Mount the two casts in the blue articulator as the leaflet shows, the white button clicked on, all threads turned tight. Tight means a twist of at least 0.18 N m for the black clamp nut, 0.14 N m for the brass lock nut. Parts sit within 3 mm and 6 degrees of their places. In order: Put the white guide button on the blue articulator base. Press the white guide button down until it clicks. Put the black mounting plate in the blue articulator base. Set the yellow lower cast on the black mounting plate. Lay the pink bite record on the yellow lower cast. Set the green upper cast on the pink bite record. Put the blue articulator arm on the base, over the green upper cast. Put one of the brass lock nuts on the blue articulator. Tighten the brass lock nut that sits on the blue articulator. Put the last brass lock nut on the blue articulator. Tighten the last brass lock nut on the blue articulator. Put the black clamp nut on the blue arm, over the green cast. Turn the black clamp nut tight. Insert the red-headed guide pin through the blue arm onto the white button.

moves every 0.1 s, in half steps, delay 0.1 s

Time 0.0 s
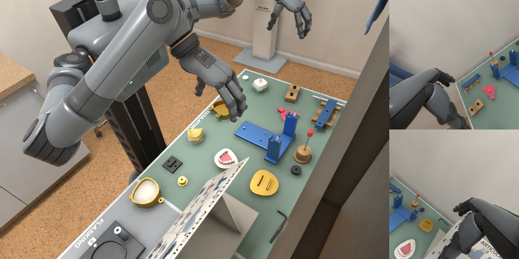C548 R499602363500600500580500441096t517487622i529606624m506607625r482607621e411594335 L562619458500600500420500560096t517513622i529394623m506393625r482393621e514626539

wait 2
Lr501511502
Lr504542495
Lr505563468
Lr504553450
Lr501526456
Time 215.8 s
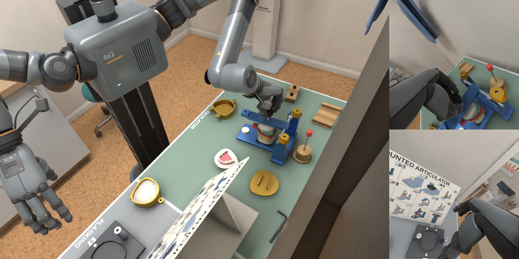C548 R410613313500600500549500413096t517487622i529606623m506607625r482607621e326563386 L538652397503600503422504438023t517473623i525434624m506433625r486457556e528569462

Le522546515
L500502502e520548513
L500500502e518548514
R500500500 Le511532509
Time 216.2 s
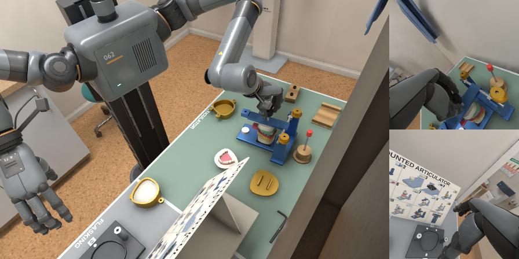C548 R410613313500600500549500413096t517487622i529606623m506607625r482607621e326563386 L538652397503600503422504438023t517473623i525434624m506433625r486457556e533579464

hold
hold
L500508498
L499514496e499500494
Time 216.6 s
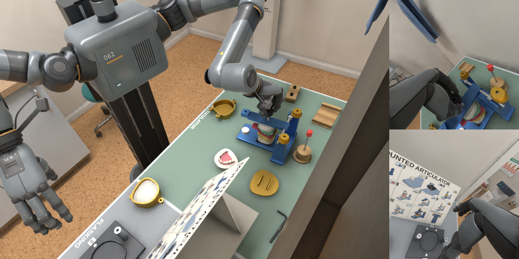C548 R410613313500600500549500413096t517487622i529606623m506607625r482607621e326563386 L538652397503600503422504438023t517473623i525434624m506433625r486457556e534583465

L500516498e497492494
L500512500e495488495
L500512500
L500512500
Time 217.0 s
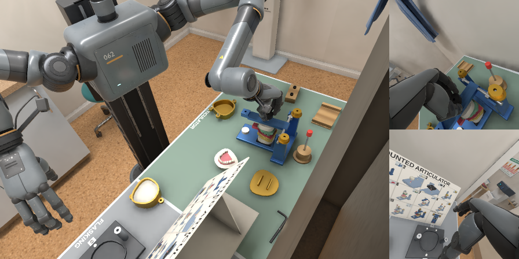C548 R410613313500600500549500413096t517487622i529606623m506607625r482607621e326563386 L538655397503600503422504438023t517473623i525434624m506433625r486457556e534582464

L500512500
L500514500t500490498i500503499m500506498
Lt500489497i500504498m500507498
Lt500488497i500504499
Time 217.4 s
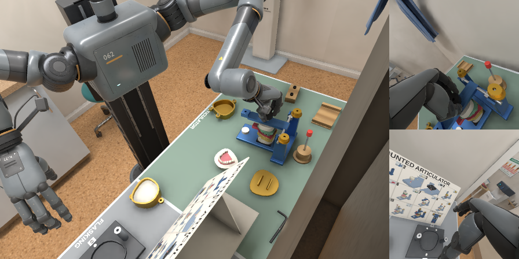C548 R410613313500600500549500413096t517487622i529606623m506607625r482607621e326563386 L538656396503600503422505438023t517473623i525435624m506433624r486457556e534582463

hold
L502510502
hold
hold
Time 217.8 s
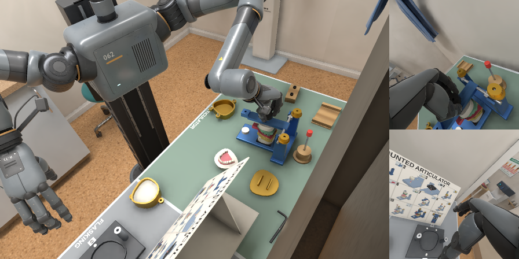C548 R410613313500600500549500413096t517487622i529606623m506607625r482607621e326564386 L538656396503600503422505438022t516473623i525435624m506433624r486457556e534582463

L500512502
hold
hold
L503510504501500504500
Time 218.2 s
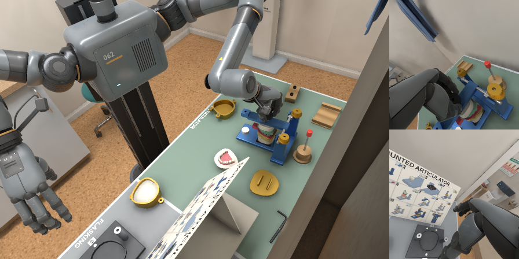C548 R409613313500600500549500413096t517487622i529606623m506607625r482607621e326564386 L538656396503600503422505438022t516473623i525435624m506433624r486457556e534582463

L503506506
L503506506
L503508506
L503516506
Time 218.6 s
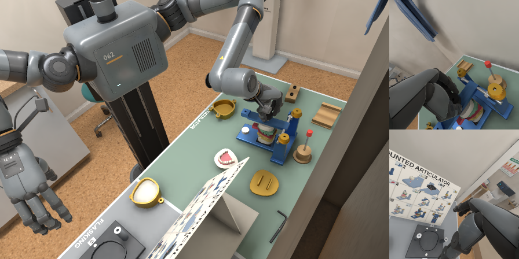C548 R410613313500600500549500413096t517487622i529606623m506607625r482607621e326564386 L538655397502600503422503438022t516473623i525435624m506433624r486457556e534582464

L503522504
L503524504500498502500
L502510502t501490498m500507498
L501508504500500500500t501489498
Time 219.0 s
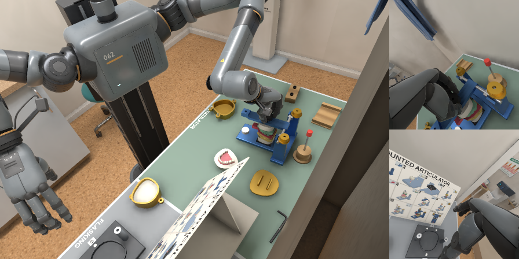C548 R410613313500600500549500413096t517487622i529606623m506607625r482607621e326564386 L539658397502600503422503437022t516473623i525435624m506433624r486457556e534583464

hold
L500508502
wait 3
L500510502
hold
L500510502
hold
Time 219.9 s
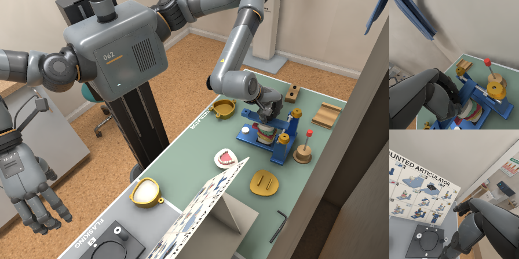C548 R410613313500600500549500413096t517487622i529606623m506607625r482607621e326564386 L539658397502600503422503437022t516473623i525435624m506433624r486457556e534583464

hold
L500512502
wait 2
L500516502t502485496i500506498m500509497
L500518502500506502500t503475492i499511496m500514495r500501501
R502500500 L499518504500518502500t504469488i499514495m500517493r500500501
L499516504500536500500t504467487i499515495m500517493
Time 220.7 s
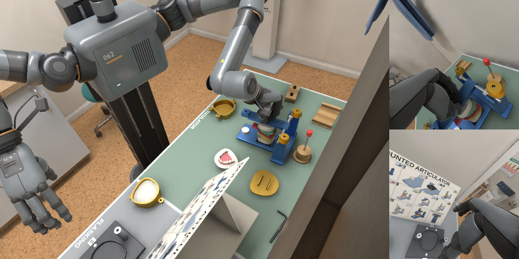C548 R409613313500600500549500413096t517487622i529606623m506607625r482607621e326564386 L539659397502600502420503440021t517472623i525436624m506434624r486457557e534584464

L499516504502568500500m500518493e506494548
L499516504502598500500r500500499e509492582
L499516508500614502500t503468487m500517493e504496606
L501518510500616502500t503470489i499514496m500516494e496502618
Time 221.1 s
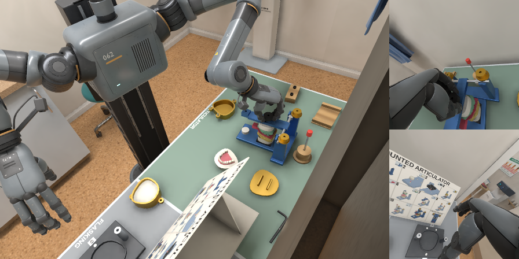C548 R409613313500600500549500413096t517487622i529606623m506607625r482607621e326563386 L538659397504600500400504494020t517472623i525436624m506434624r486457557e535582475

L501518508502616500500t502472490i499513496e488506619
L501518508502612500500t503472490i499512496m500514495e480506608
R506500497 L503518510500588500500t502474490i499511496
L505518507500560500500t502475492i499510497m500513496
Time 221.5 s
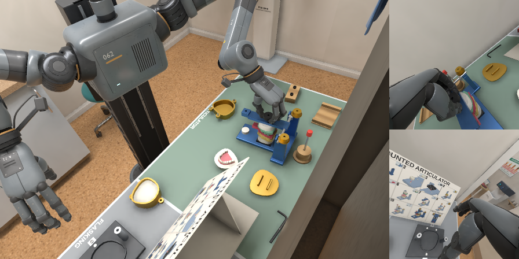C548 R409613313500600500549500413096t517487622i529606623m506607625r482607621e326563386 L538659398503600498428504570020t518472623i525436624m506433624r486457556e533582499

L505518505500532500500t502476492
Lt501475491i499512496m500514495
hold
L506518503502500502500
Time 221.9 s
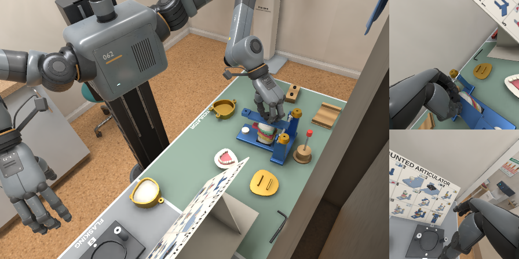C548 R409613313500600500549500413096t517487622i529606623m506607625r482607621e326563386 L537659398503600496444505583020t518471623i525435624m506433624r486457556e531582506

Lt501474490i499513496m500515494
R504500499 L505518503t501473490i499514496
L505518503502504502500t501472490m500516494
L504518501502522502500t501472489
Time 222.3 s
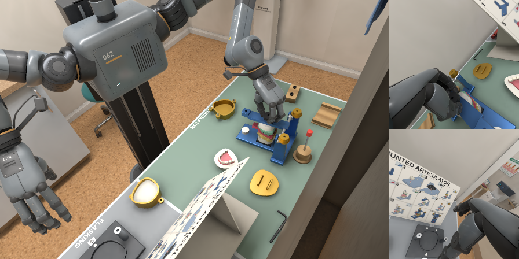C548 R409613313500600500549500413096t517487622i529606623m506607625r482607621e326563386 L537659398503600496445505583020t518471623i525435624m506433624r486457556e531582506

L502518500502542500500
L502518502502552500500t501473490i499513496m500515494e495492505
R504502497 L504520501502554502500e496486499
L504520501502554502500
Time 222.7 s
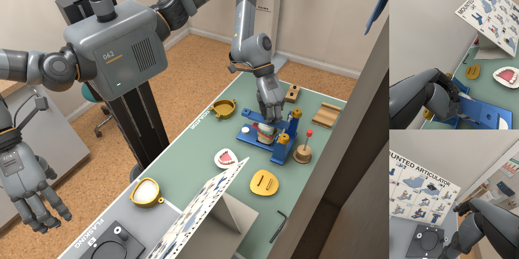C548 R409613313500600500549499413096t517487622i529606623m506607625r482607621e326563386 L537659398502600496473504596020t518471623i525435624m506433624r486457556e530581507

L505520503502554502500t502474491i499512496m500514495
L505520503502552502500
L504520501502552500500t502475491e509504481
L504520501502554500500e515520478
